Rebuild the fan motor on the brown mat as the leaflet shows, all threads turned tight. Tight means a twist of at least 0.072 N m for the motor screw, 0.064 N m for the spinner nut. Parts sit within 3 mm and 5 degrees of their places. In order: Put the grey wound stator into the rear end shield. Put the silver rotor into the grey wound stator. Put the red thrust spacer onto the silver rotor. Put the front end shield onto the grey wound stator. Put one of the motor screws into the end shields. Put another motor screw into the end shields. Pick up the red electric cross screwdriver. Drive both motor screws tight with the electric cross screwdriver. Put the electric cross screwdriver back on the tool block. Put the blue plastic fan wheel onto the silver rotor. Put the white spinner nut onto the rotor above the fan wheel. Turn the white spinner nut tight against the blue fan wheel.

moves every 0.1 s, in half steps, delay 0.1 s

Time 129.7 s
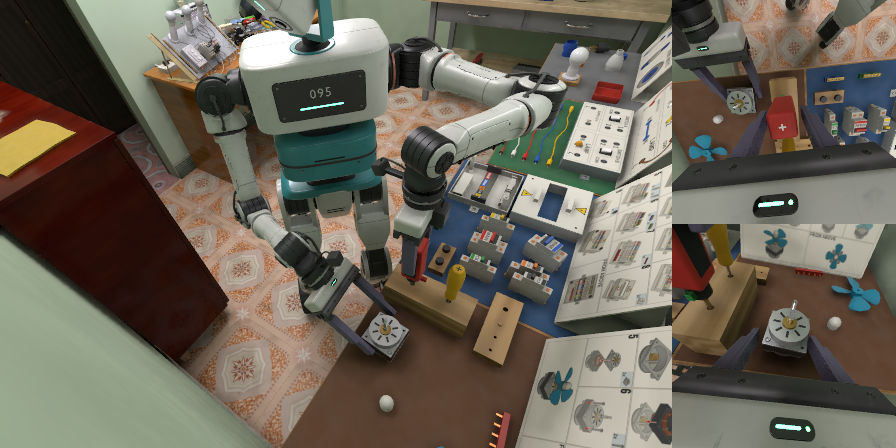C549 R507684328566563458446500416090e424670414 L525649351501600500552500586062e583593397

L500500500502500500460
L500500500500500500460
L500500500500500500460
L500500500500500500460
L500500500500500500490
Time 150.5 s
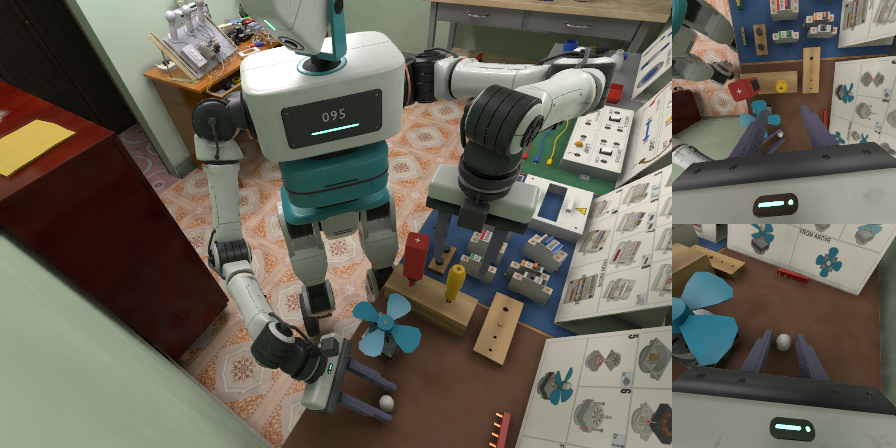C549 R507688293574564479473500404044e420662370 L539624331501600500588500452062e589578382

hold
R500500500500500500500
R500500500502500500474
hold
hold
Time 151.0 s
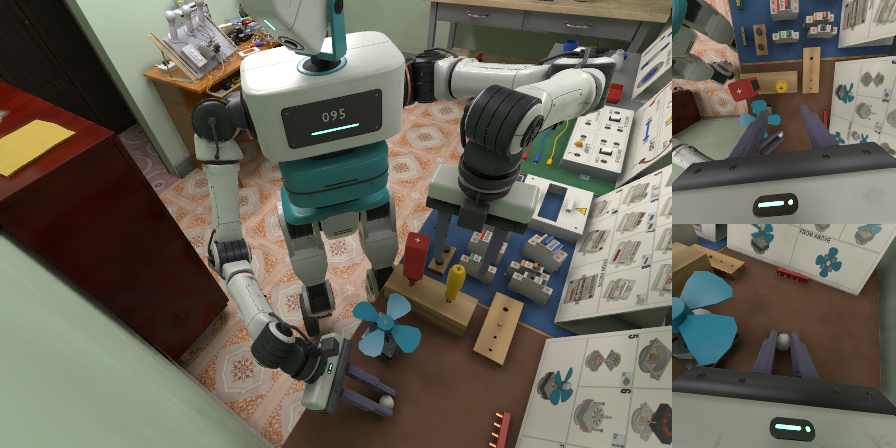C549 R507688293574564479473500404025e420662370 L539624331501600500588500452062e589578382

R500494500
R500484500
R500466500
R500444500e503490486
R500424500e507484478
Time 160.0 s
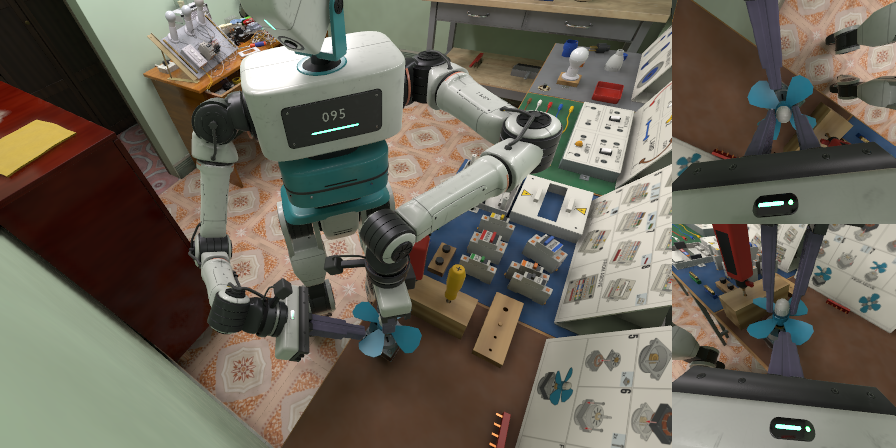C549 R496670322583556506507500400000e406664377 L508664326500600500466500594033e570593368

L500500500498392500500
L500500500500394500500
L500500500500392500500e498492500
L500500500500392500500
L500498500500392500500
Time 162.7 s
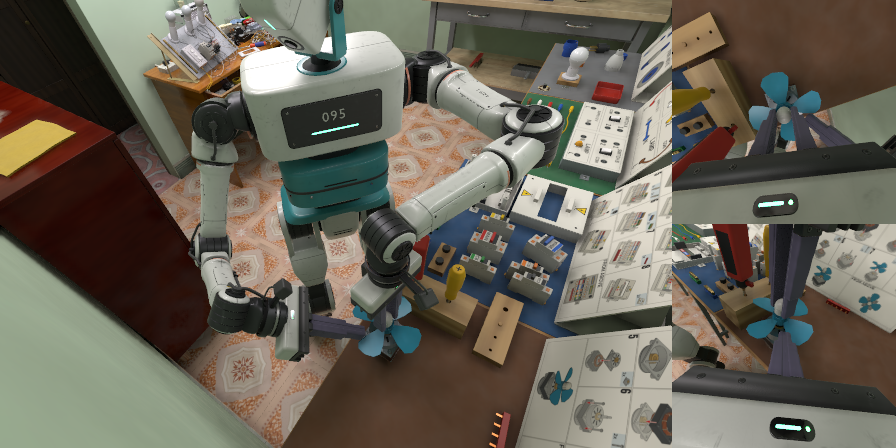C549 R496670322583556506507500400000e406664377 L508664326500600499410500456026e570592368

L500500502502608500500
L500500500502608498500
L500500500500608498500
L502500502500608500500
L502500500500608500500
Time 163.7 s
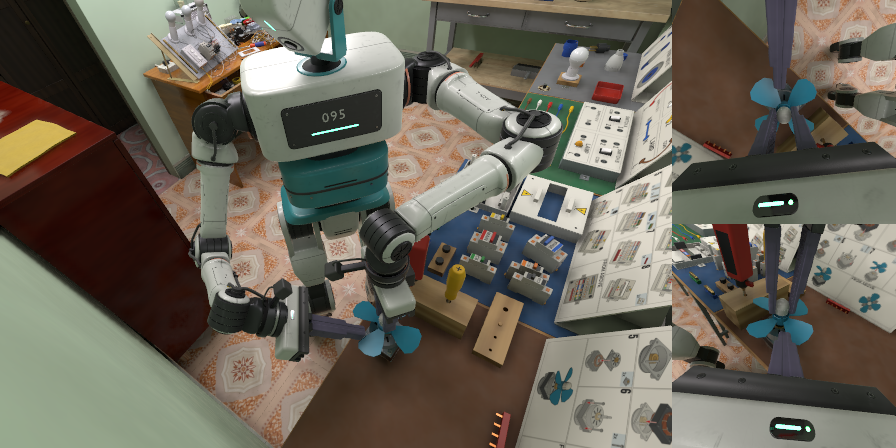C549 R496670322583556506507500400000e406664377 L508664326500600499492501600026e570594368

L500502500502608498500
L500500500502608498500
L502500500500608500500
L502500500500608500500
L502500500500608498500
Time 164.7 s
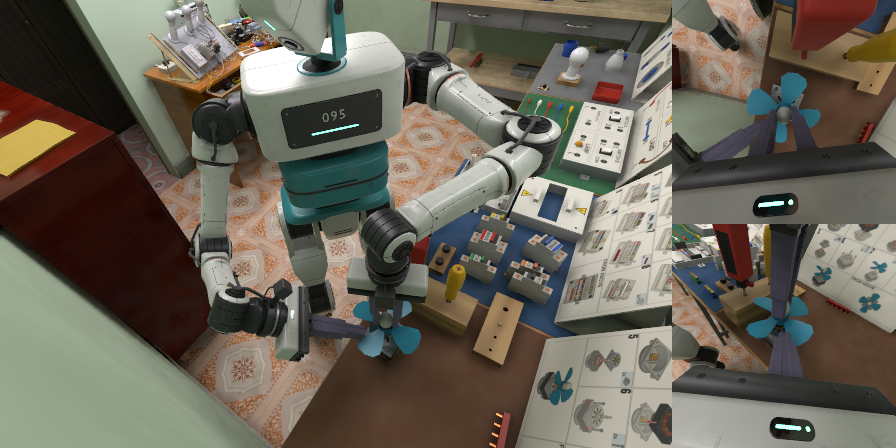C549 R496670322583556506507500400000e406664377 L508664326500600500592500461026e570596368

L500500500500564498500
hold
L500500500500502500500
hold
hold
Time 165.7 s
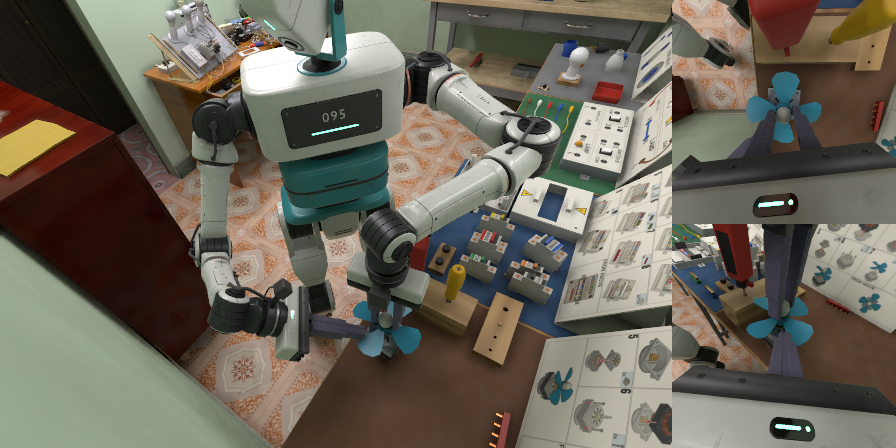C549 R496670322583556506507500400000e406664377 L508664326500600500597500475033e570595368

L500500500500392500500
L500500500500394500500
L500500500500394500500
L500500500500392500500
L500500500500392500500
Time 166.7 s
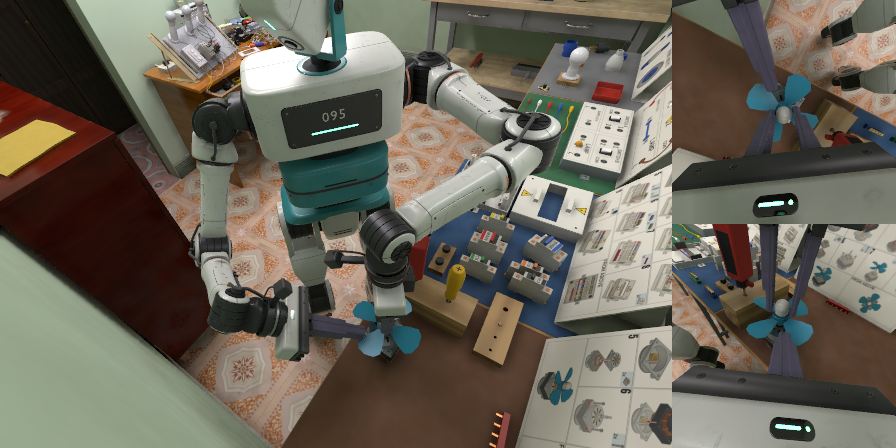C549 R496670322583556506507500400000e406664377 L508664326500600500479500598033e570594368

L500500500500392500500e498488500
L500500500500392500500
L500500500500394500500
L500500500500394500500
L500500500500392500500
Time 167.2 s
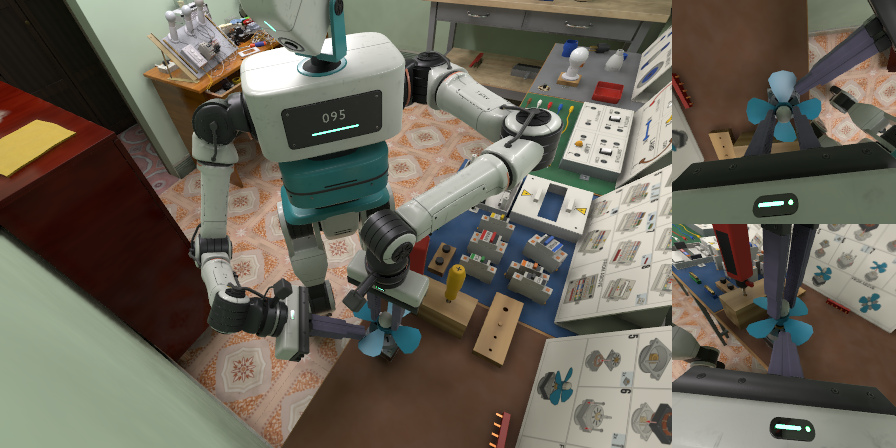C549 R496670322583556506507500400000e406664377 L508664326500600500403500524033e570592368

L500500500500392500500
L500500500498394500500
L500500500498394500500
L500500500500392500500
L500500500502392500500
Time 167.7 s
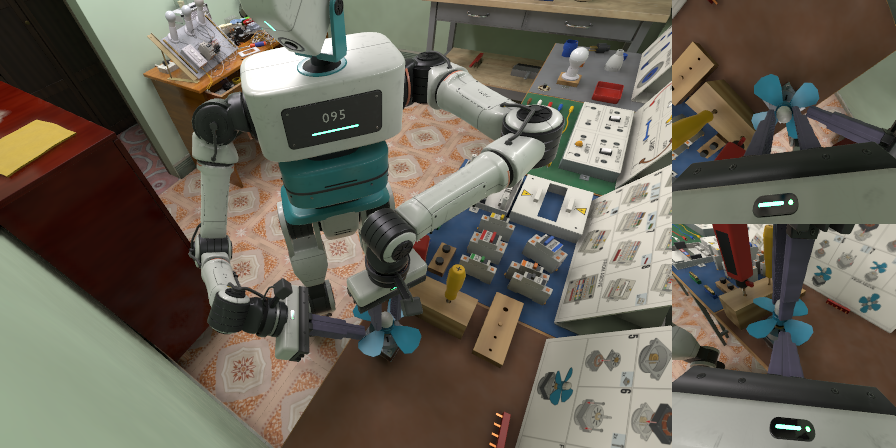C549 R496670322583556506507500400000e406664377 L508664326500600500429500430033e570591368

L500500500500392500500
L500500500500394500489
L502500500500394500500
L500500500500400500500
L500500500500438500500
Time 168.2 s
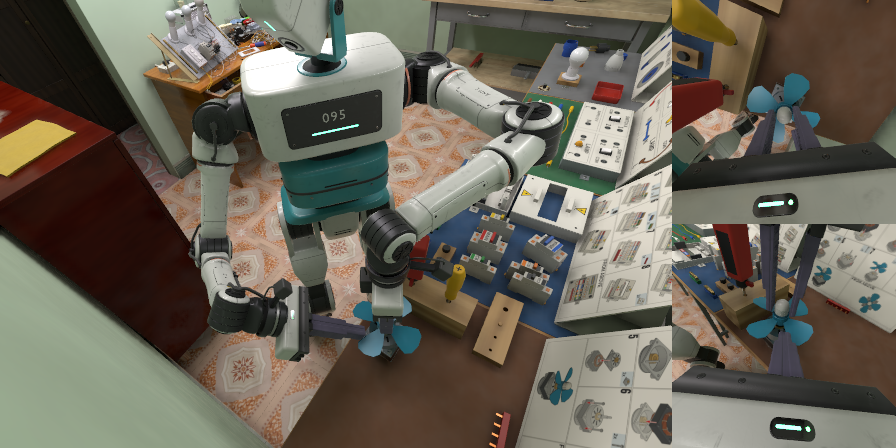C549 R496670322583556506507500400000e406664377 L508664326500600500510500400026e570589369

L500500500500478500500
hold
L500500500500500500494
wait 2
L500500500500546500500
L500500500500590500500
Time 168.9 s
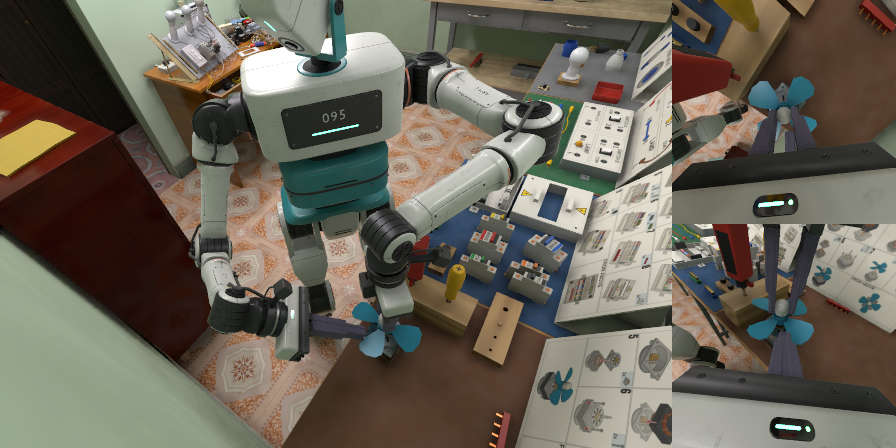C549 R496670322583556506507500400000e406664377 L508664326500600500515500401026e570590368

L500500500500606500500
L500500500500608500500
L500500500500608500500
L500500500500606500500
L500500502500606500500
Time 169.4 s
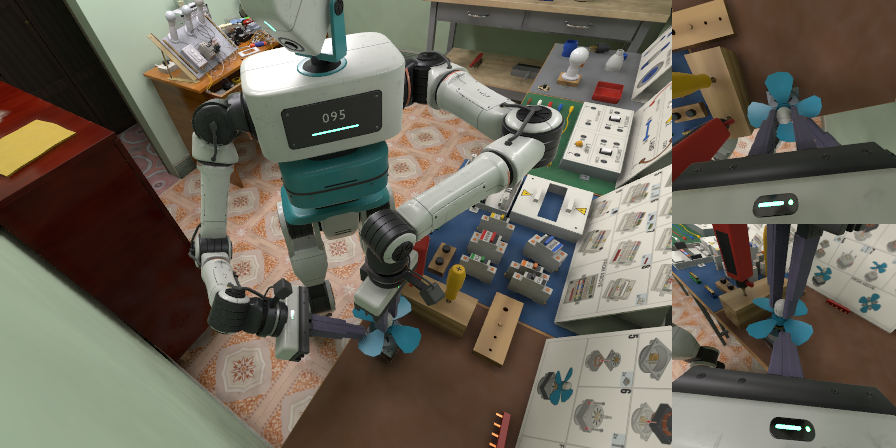C549 R496670322583556506507500400000e406664377 L508664325500600500425500434026e570592368

L500500502500608500500
L500500502502608498500e496500498
L500500502502608498500
L500500502500608500500
L502500502500608500500
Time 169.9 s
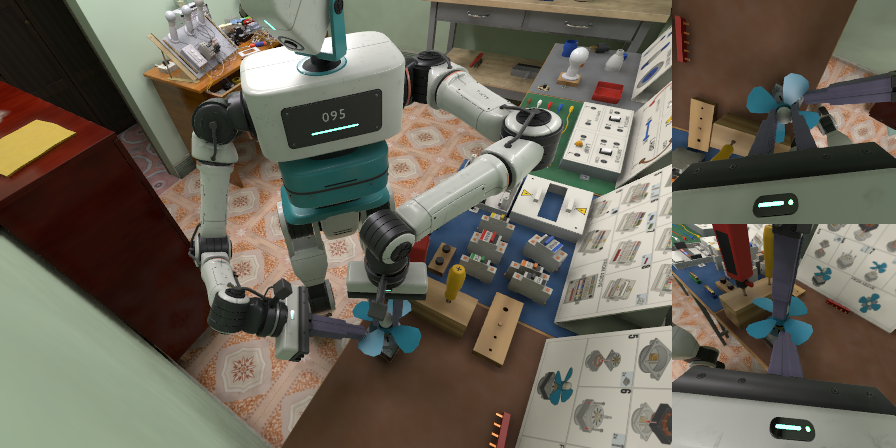C549 R496670322583556506507500400000e406664377 L508664325500600500404500529026e570593368

L502500500502606500500
L502500500502606498500
L502500502500608498500
L502500502500608500500
L502500500502606500500
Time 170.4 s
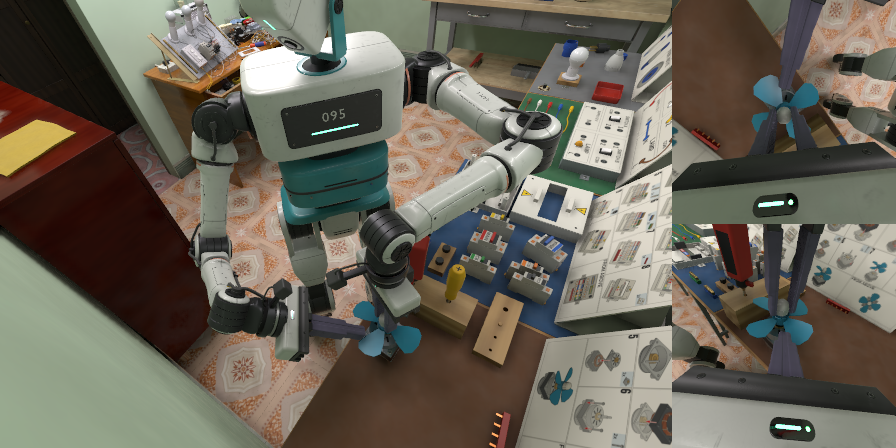C549 R496670322583556506507500400000e406664377 L508664326500600499475501597026e570594368

L502500500502606498500
L502500500500608498500
L502500500500608500500
L502500500500608500500
L502500500500608498500
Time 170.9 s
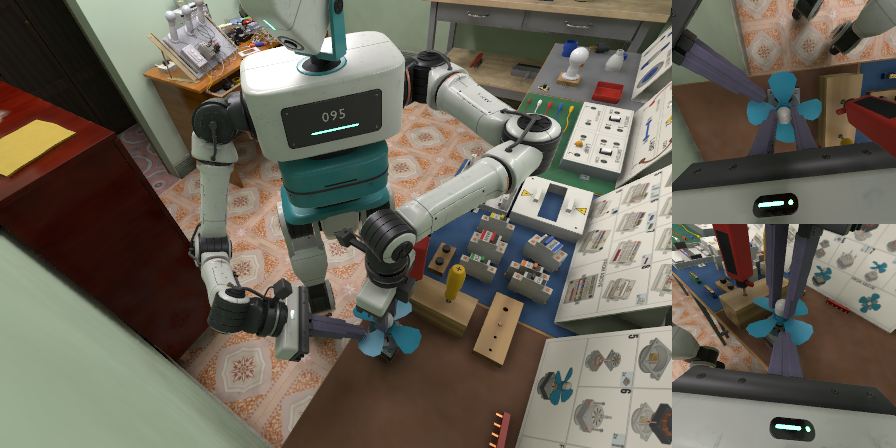C549 R496670322583556506507500400000e406664377 L508664326500600500576501565026e570595368

L502500500500606498500
L500500500500606498500
L500500500500608498500
L500500500500608498510
L500500500500608498507
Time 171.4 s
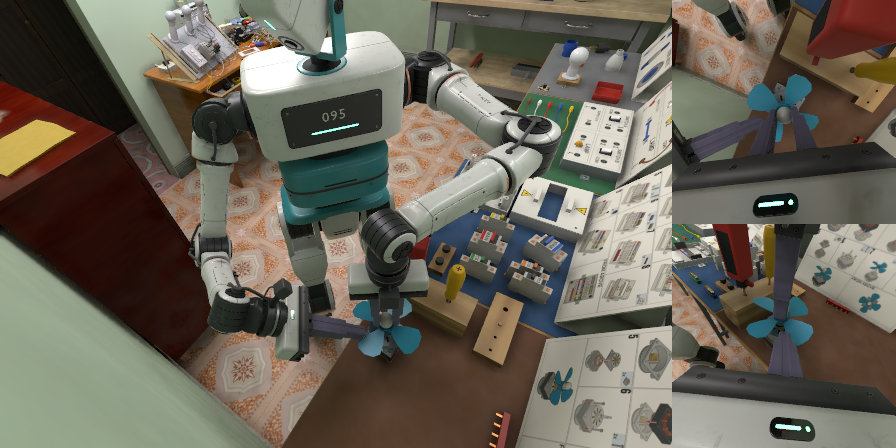C549 R496670322583556506507500400000e406664377 L508665326500600500598500480026e570596368

L500500500500600498500
L500500500500562500500
L500500500500522500500
hold
hold
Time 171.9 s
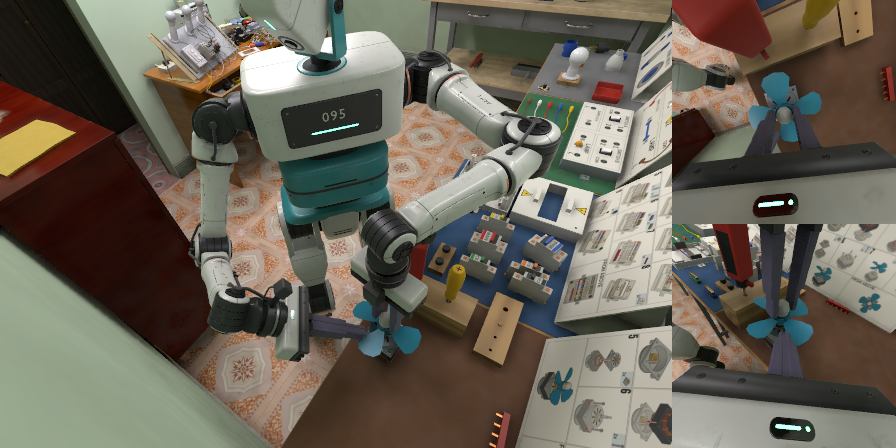C549 R496670322583556506507500400000e406664377 L508665326500600500570500429033e570596368

hold
hold
L500500500500454500500e496492498
L500500500500410500500
L500500500500396500500
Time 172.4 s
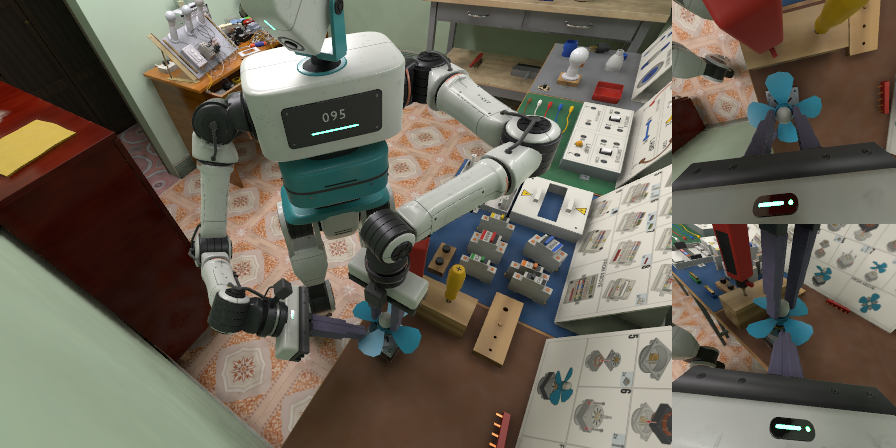C549 R496670322583556506507500400000e406664377 L508665326500600499590499456033e570595368

L500500500500394500500
L500500500500394500500
L500500500500394502500
L500500500500394502500
L500500500500394500500
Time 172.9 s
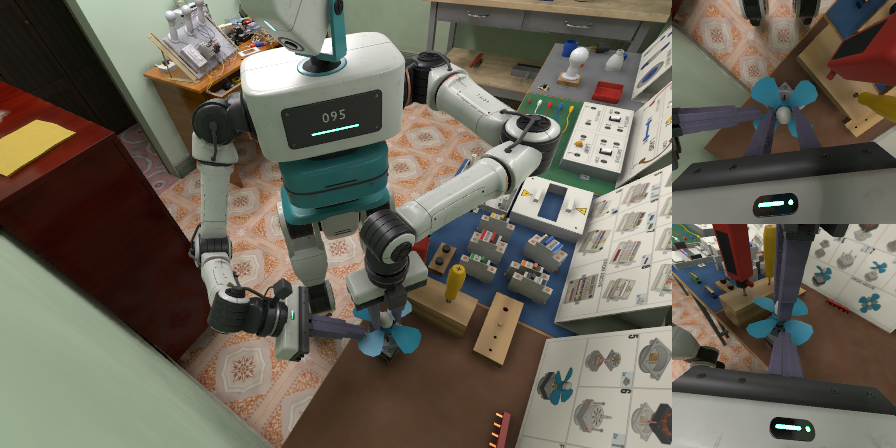C549 R496670322583556506507500400000e406664377 L508665326500600500580500560033e570595368

L500500500500394500500
L500500500500394500500
L502500500500392500500
L500500500500392500500
L500500500498394500500e500492500
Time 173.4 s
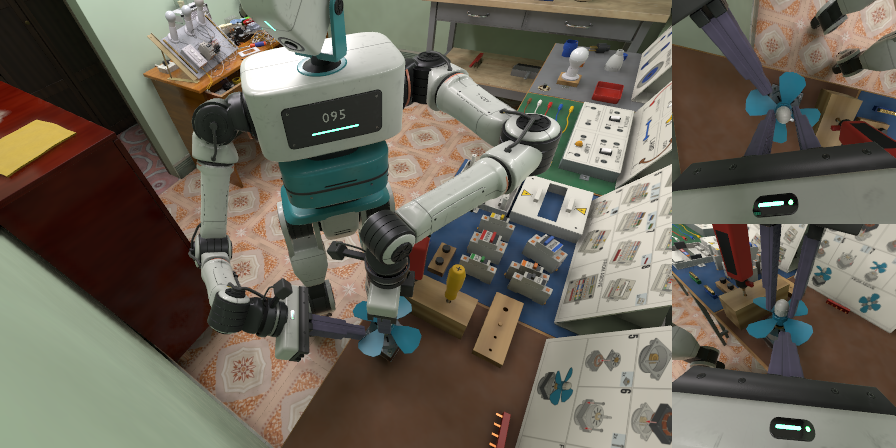C549 R496670322583556506507500400000e406664377 L508665326500600500501500600033e570595368

L500500500498394500500
L500500500500394500500
L500502500500394502500
L500500500500394500500
L500500500500394500500
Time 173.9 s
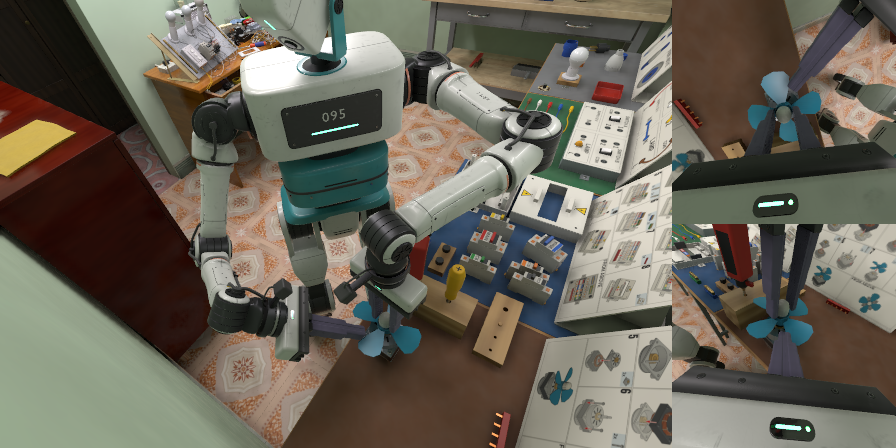C549 R496670322583556506507500400000e406664377 L508665326500600500416500555033e570593368

L498500500500394500500
L500500500500394500500e498488500
L500500500500394500500
L500500500498394500500
L500500500498394500500
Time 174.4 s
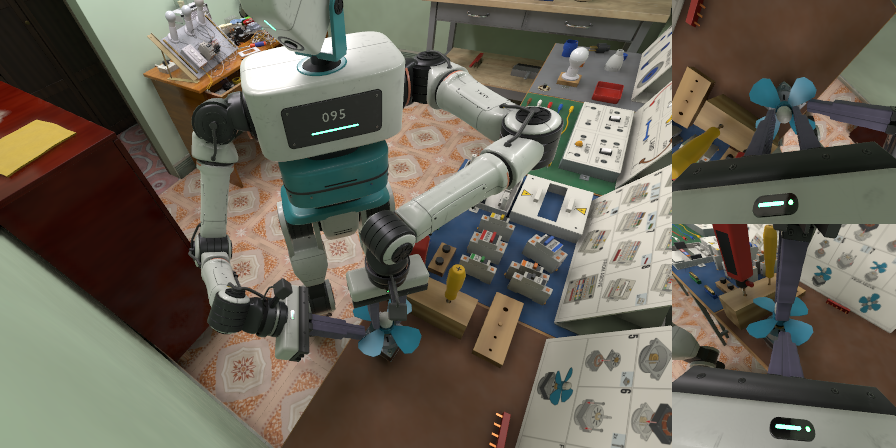C549 R496670322583556506507500400000e406664377 L508665326500600500409500459033e570591368

L500500500500394500500
L500500500500394500500
L500500500500394500489
L500500500500394500500
L500500500500400500500
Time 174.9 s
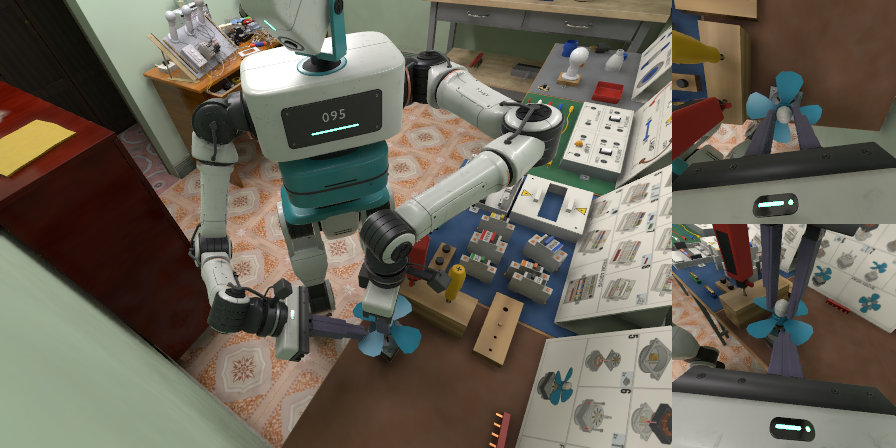C549 R496670322583556506507500400000e406664377 L508665326500600500486500401026e569590368

L502500500500438500500
hold
L500500500500498500495
hold
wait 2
L500500500500544500500
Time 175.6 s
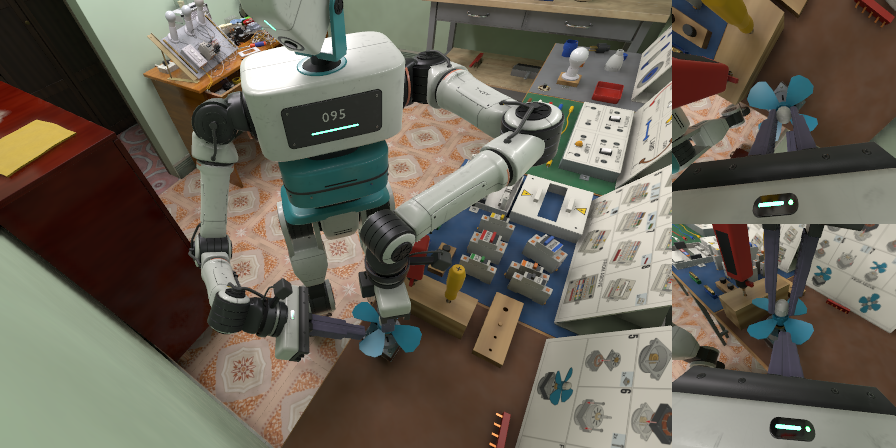C549 R496670322583556506507500400000e406664377 L508665326500600500513500401026e569590368

L500500500500590500500
L502500500500604500500
L502500500500606500500
L500500500500606500500
L500500500500606500500
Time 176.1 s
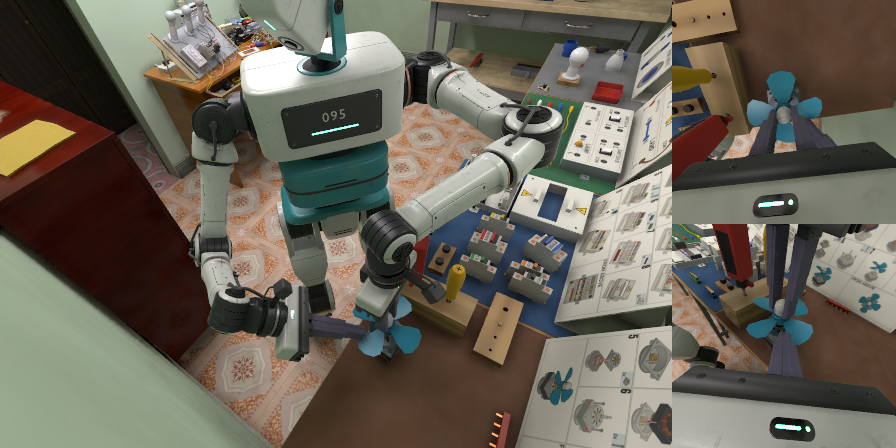C549 R496670322583556506507500400000e406664377 L508665326500600500429500430026e570592368

L500500500500606500500
L500500500500606500500
L500500500500606500500
L500500500500606500500
L500500500500606500500
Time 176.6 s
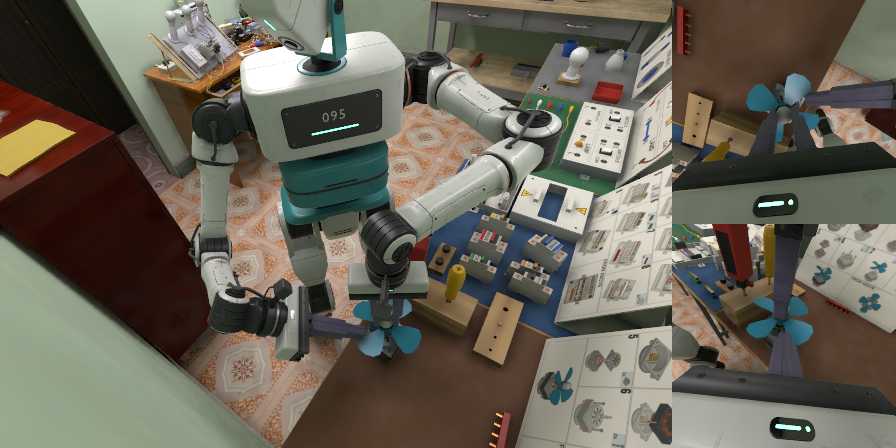C549 R496670322583556506507500400000e406664377 L508665326500600500403500523026e570593368

L500500500500606500500
L500500500500606498500
L500500500500606498500
L500500500500606500500e500496500
L500500500502606500500
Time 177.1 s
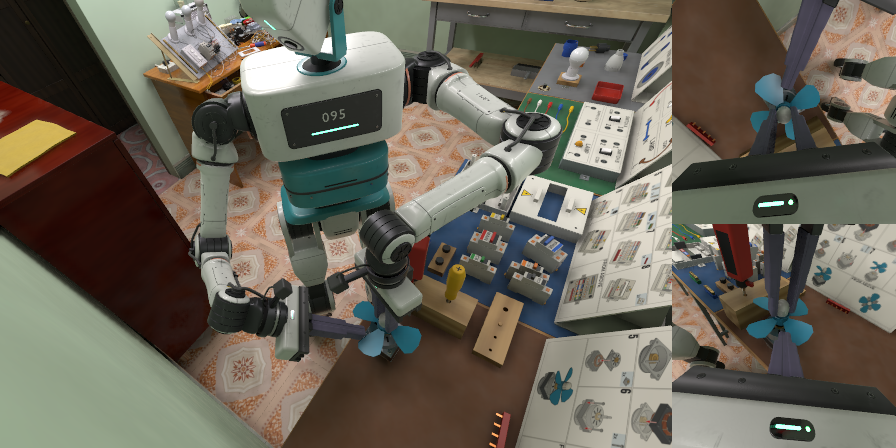C549 R496670322583556506507500400000e406664377 L508665326500600500477500597026e570594368

L500500500500608500500
L500500502500608500500
L500500500500606500500
L500500500502606500500
L500500500502606498500
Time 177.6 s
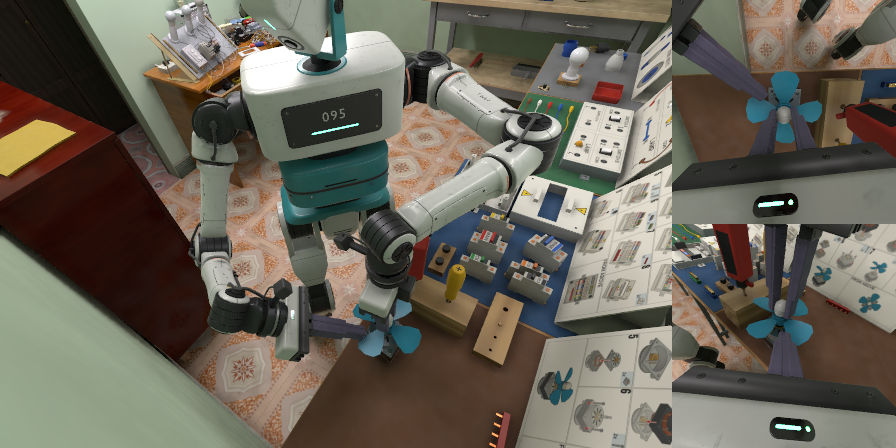C549 R496670322583556506507500400000e406664377 L508665325500600500562500578026e570595368

L500500502500606498500
L500500502500606500500
L502500500500606500500
L502500500500606500500
L500500500500606498510
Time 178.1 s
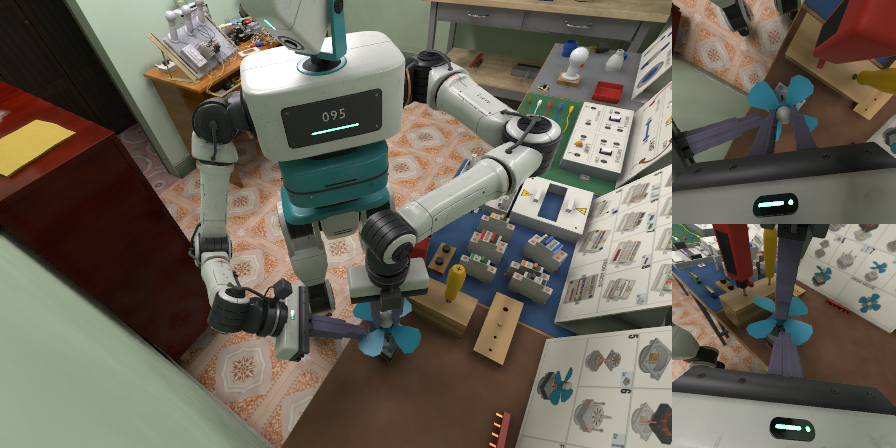C549 R496670322583556506507500400000e406664377 L508665326500600500599500489026e570596368

L500500500500606498507
L500500500500598498500
L502500500500562500500
L500500500500522500500
hold
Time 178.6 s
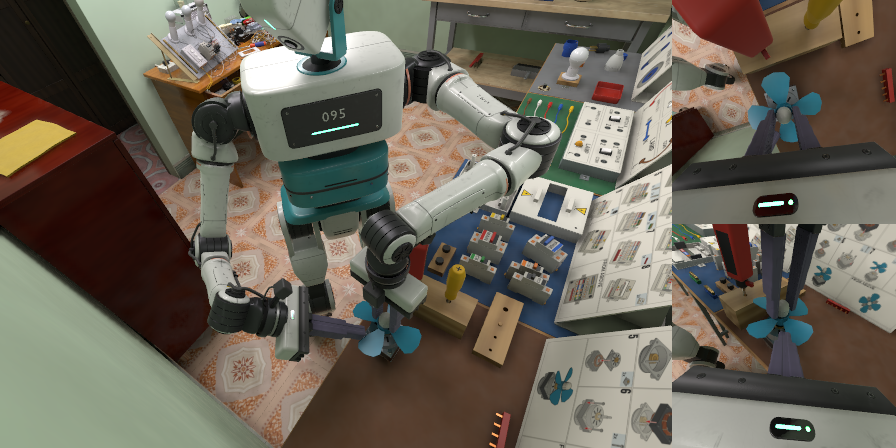C549 R496670322583556506507500400000e406664377 L508665326500600500571500429033e570596368

hold
hold
L500500500500500500500
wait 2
L500500500500456500500
L500500500500412500500
L500500500500396500500
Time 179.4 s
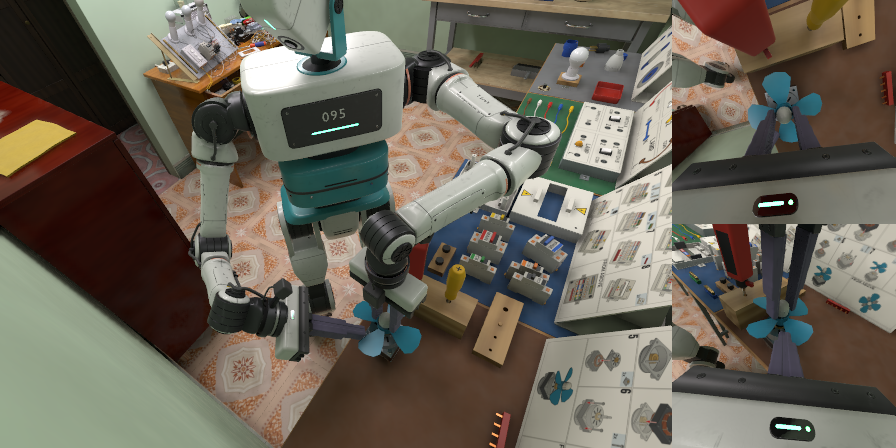C549 R496670322583556506507500400000e406664377 L508665326500600500585500447033e570596368

L500500500500396500500
L500500500500396500500e502492502
L500500500500396500500
L500500500500396500500
L500500500500394500500
